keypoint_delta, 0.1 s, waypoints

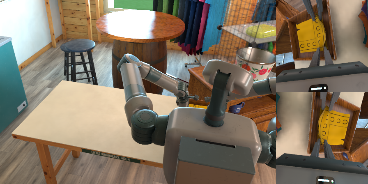R 488 1005 1243, -3 93 36, 22 -34 91, 17. L 348 1008 1275, 35 90 26, -21 34 -91, 17. Base. Camera 1045, 1 55 83, 100 -2 0

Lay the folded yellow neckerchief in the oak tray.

R499498498499502496502498507 L500498499499501496502497507 B500500500
